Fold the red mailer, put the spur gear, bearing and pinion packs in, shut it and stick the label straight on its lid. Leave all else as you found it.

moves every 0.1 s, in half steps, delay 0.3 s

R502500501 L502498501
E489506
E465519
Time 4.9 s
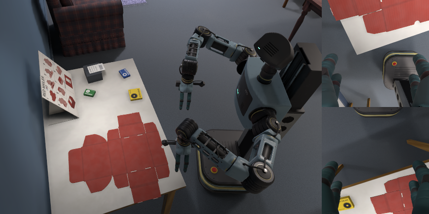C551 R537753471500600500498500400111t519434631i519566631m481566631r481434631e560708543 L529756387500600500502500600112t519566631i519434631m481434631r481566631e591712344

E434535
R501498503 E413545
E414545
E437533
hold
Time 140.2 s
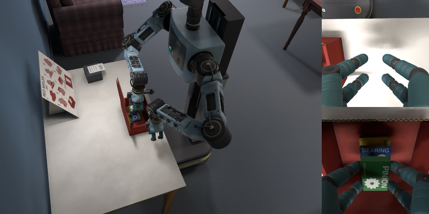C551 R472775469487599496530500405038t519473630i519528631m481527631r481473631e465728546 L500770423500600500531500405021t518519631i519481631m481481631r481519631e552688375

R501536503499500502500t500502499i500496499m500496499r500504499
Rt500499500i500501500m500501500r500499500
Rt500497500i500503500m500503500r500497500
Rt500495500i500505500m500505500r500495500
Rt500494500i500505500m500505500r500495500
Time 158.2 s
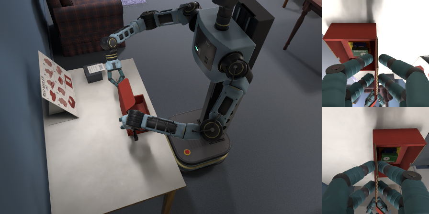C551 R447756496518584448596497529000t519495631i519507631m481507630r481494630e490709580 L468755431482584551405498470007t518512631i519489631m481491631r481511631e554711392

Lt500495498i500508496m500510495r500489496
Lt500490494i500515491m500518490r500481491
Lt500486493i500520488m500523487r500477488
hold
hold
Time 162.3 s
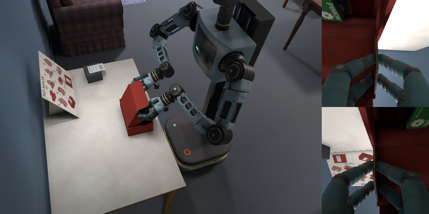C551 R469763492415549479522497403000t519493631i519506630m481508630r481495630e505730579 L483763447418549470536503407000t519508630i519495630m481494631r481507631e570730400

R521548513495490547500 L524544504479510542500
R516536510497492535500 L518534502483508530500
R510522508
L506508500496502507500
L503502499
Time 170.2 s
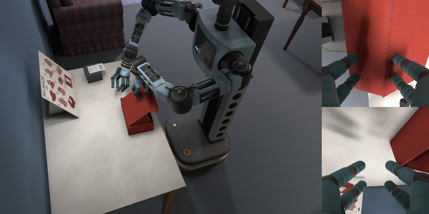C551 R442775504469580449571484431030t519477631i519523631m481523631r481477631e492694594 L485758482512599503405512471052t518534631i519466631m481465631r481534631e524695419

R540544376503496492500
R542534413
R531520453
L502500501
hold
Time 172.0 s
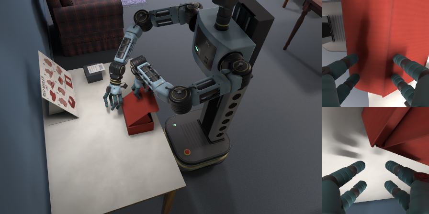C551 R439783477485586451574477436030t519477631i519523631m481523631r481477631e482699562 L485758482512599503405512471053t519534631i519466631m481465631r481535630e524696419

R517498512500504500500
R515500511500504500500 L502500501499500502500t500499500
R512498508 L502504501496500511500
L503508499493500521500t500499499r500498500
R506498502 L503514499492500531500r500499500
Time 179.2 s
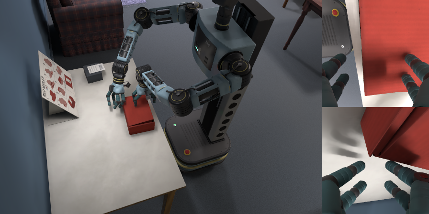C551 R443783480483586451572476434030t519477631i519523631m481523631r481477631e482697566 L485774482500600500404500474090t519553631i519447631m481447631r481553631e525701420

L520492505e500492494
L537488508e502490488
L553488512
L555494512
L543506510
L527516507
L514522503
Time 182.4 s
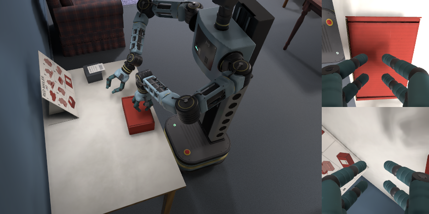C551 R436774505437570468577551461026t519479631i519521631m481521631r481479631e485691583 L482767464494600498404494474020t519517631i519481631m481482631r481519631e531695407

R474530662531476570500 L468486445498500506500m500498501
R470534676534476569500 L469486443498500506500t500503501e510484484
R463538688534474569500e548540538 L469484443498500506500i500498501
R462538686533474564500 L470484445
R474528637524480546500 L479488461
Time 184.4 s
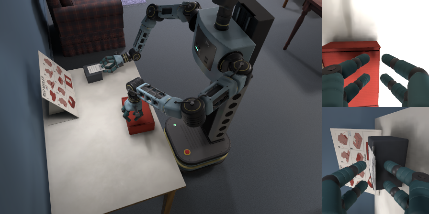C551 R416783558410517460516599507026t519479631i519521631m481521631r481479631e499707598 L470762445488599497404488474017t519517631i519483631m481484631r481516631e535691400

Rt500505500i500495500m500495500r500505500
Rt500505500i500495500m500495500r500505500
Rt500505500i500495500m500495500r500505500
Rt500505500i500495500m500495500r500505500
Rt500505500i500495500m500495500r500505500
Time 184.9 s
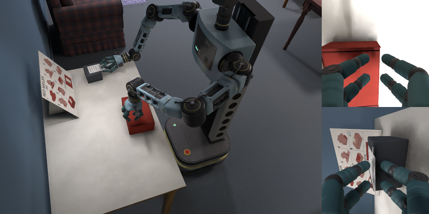C551 R416784558410517460516599507013t519485631i519515631m481515631r481485631e499707597 L470762445489599497404488474017t519517631i519483631m481484631r481516631e535691400

Rt500505500i500495500m500495500r500505500
Rt500501500i500495500m500495500r500505500
Rt500502499i500498499m500497499r500503499
Rt500506497i500493496m500493496r500508496
Rt500510495i500488493m500488493r500514492
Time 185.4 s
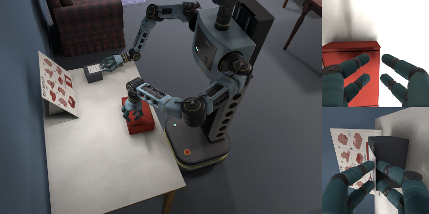C551 R416783558410517460516599507001t519491632i519509631m481509631r481491631e499707597 L470762445488599497404488474017t519517631i519483631m481484631r481516631e535691400

Rt500511495i500486493m500486493r500516492
Rr500515492
Ri500488494m500488494
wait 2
R506484500
R508468503
R517448506
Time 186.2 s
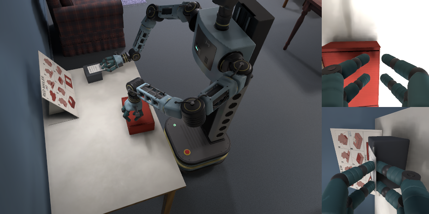C551 R416783558410517460515599507000t519493630i519505630m481505630r481493630e499707597 L470762445488599497404488474017t519517631i519483631m481484631r481516631e535691400

R527430507500500500500
R544420494
R558420471501502498500
R573434434501502498500e524462534
R582450401501504496500
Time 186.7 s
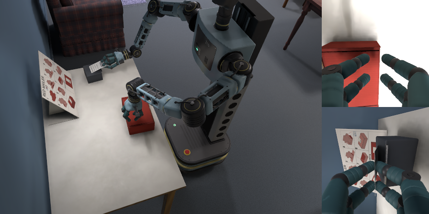C551 R418776559410518461516598507000t519494630i519505630m481505630r481493630e501702603 L470762445488599497404488474017t519517631i519483631m481484631r481516631e535691400

R588468378501504496500
R589478368501506496500
R593486365502506494500
R593492365502506494500e454538442
R594496367502506494500e451546428
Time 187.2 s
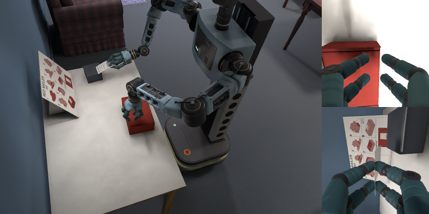C551 R432765544409520463519598507000t519494630i519505630m481505630r481493630e506696609 L470762445489599497404488474017t519517631i519483631m481484631r481516631e535691400

R594498367502506494500e449554413
R594500367502506494500e456562400
R596500366502506494500e462568390
R596500366502504494500e472572378
R598500367502504494500e485574370
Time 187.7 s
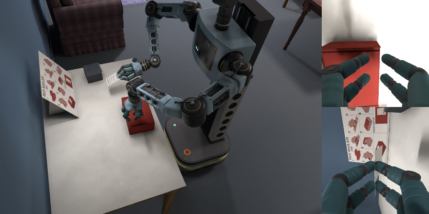C551 R450764518408524468523597507000t519494630i519505630m481505630r481493630e498703598 L470762445489599497404488474017t519517631i519483631m481484631r481516631e535691400

R598500369502506494500e498572364
R598500369502506494500
R598498369502506494500
R593496375502504494500
R569494409
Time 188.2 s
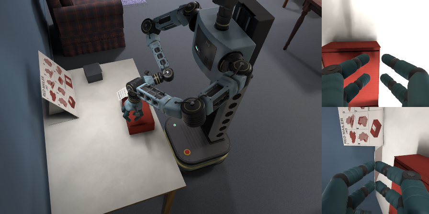C551 R469764491408528472527596508000t519494630i519505630m481505630r481493630e492717574 L470762445489599497404488474017t519517631i519483631m481484631r481516631e535691400

R541494448
R517496482501500498500
hold
R502500501
hold
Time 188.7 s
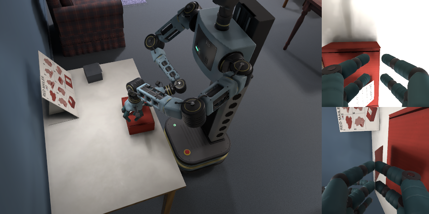C551 R482764472408531475529595508000t519494630i519505630m481505630r481493630e498728551 L470762445488599497404488474017t519517631i519483631m481484631r481516631e535691400

R502502501 L500500506
R502516501500502494500 L495504528
R504530501502504488500 L488512553
R506538500505504479500 L481518574
R508538501507502473500 L479524581
R509534503510500465500 L482532578
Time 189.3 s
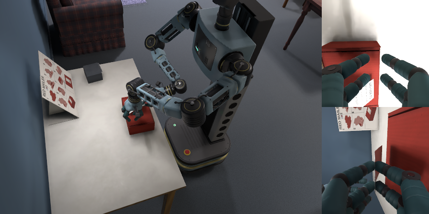C551 R483765472408532475531595509000t519494630i519505630m481505630r481493630e498728551 L470763446488599497404488474017t519517631i519483631m481484631r481516631e535691401

R509530503510500463500 L484538573
R508526503512500460500 L486544565
R506524502511500461500 L486546559
R504516501508500471500 L490542541
L496536524
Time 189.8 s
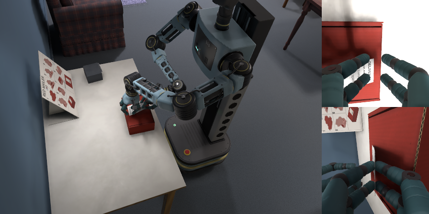C551 R484772472416549479547587512000t519494630i519505630m481505630r481493630e499729552 L466768460489599496404488474017t519517631i519483631m481484631r481516631e528695412

L499528508
L501524503
L502520501
L502516501
R500500500 L502516501
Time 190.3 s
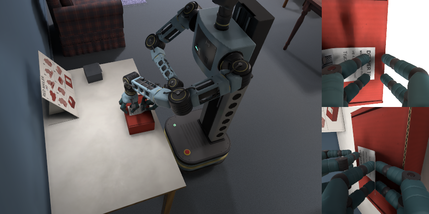C551 R485776473426564482562577516000t519494630i519505630m481505630r481493630e499729553 L464776467489599496404488474017t519517631i519483631m481484631r481516631e525700420

Lm500498501
Li500498502
Li500497502m500497502
Li500496502m500496502
Lm500496502
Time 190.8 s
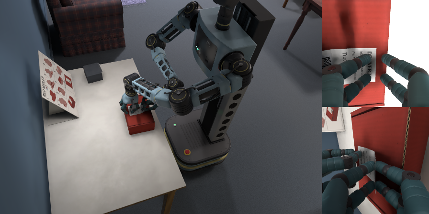C551 R485776473426564481562577516000t519494630i519505630m481505630r481493630e499729553 L464777468489599497404488474015t519517631i519485630m481485630r481516631e525701421

Li500495503m500495503
hold
R497500501 Li500495503m500494503
Li500494503m500494503
Rm500489495r500515492
R497500501 Lm500493503
Li500493503
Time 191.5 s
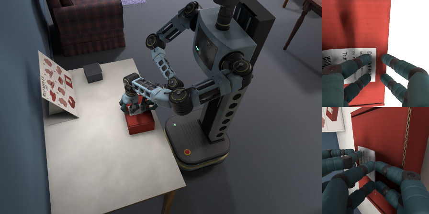C551 R485776473426564482562577516000t519494630i519505630m481505630r481493630e499729553 L464777468489599497404489474016t519517631i519485630m481485630r481516631e525701421

L500516500499500502500m500493503
Lm500492503
Li500492503
hold
R497496501 Lm500492503
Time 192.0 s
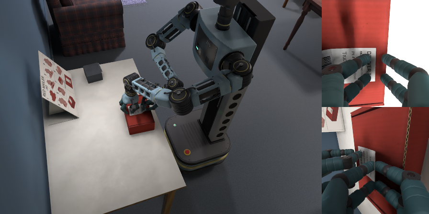C551 R485776472426564481562577516000t519494630i519505630m481505630r481494630e499729553 L464777468489599497404488474016t519517631i519485631m481485631r481516631e525701421

Rt500505498i500494497m500494497r500508496 Li500492503m500491503
Rt500499500i500499500m500499500r500499500
R499498502t500498500i500502500m500502500r500498500 Li500491503
Rt500496500i500504500m500504500r500496500
Rt500494500i500507500m500507500r500495500
Ri500509500m500508500r500494500 Lm500490503
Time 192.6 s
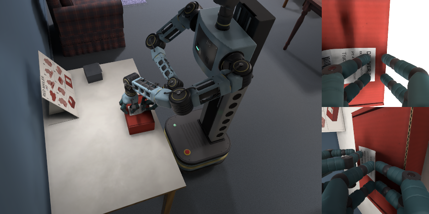C551 R485775472426564481562577516000t519493630i519506630m481506630r481493630e499729553 L464777468489599497404488474016t519517631i519484631m481484631r481516631e525701421

Ri500509501m500506501r500496501 Li500491503
Ri500507501
Rt500499500i500505501r500499500
R502500501i500503501 Li500491503
R504498501 Lm500490504
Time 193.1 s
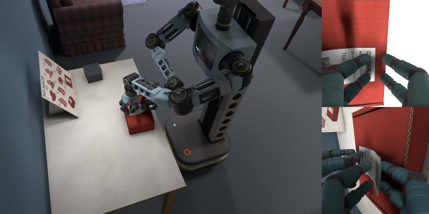C551 R485775473426564482562577516011t519487631i519514630m481513630r481486631e499729553 L464777468489599497404488474017t519517631i519484631m481484631r481516631e525701421

R506498502i500500501
R508498503 Li500490503
R508498503i500498500
R508498503 Lm500490503
Ri500498499
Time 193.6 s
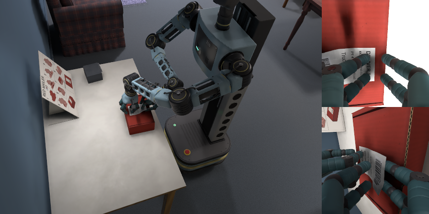C551 R485775473426564482562577516016t519486631i519518631m481514631r481485631e499729553 L464777468489599497404488474017t519517631i519484631m481484631r481516631e525700421

hold
hold
Lm500489503
hold
hold
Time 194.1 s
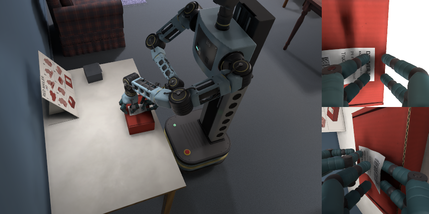C551 R486775473426564481562577516013t519486631i519515632m481514631r481485631e499729553 L464777468489599497404488474017t519517631i519483631m481484631r481516631e525700421

R504498501
R506498502
R509498503
R511498504
R521496507
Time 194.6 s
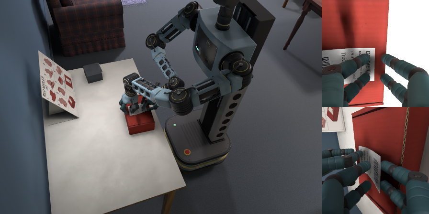C551 R486775473426564481562577516013t519486631i519515631m481514631r481485631e499729553 L464777468488599497404488474017t519517631i519483631m481484631r481516631e525700421

R531494508
R550488515e506506494
R564486524499500502500t500493500i500506500m500507500r500493500
R559484550497500508500t500481500i500518500m500519500r500482500
R543486578494500517500t500477500i500523500m500523500r500477500
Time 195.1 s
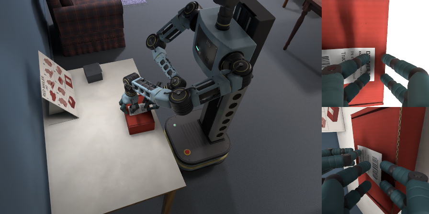C551 R489774474426564481562577516013t519486631i519515631m481514631r481485631e500730553 L464777468489599497404488474017t519517631i519483631m481484631r481516631e525700421

R516492607493500525500t500483500i500518500r500482500 Lm500489502
R498496624492500531500
R485498632491500533500e505484620
R479498628491500533500e525486631 Le499500502
R484500596493500525500e530492605 Lm500489503
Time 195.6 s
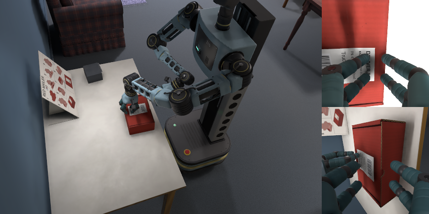C551 R499771484421558480557581515052t519465631i519534631m481534631r481466631e500731559 L464777468488599497404488474017t519517631i519483631m481484631r481516631e525701421

hold
R497500522 L503516499
hold
hold
hold
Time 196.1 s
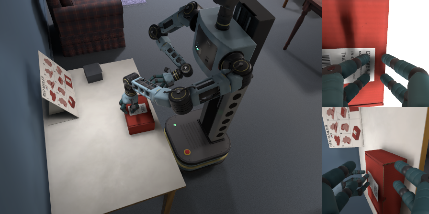C551 R496770506412542476540591510059t519462631i519537631m481538631r481462631e503728579 L464777468489599496404488474017t519517631i519483631m481483631r481516631e525700421

L504506499
L504494499
L504482499m500489503
L510474501500500500500
L535474508501500496500i500498500m500496501
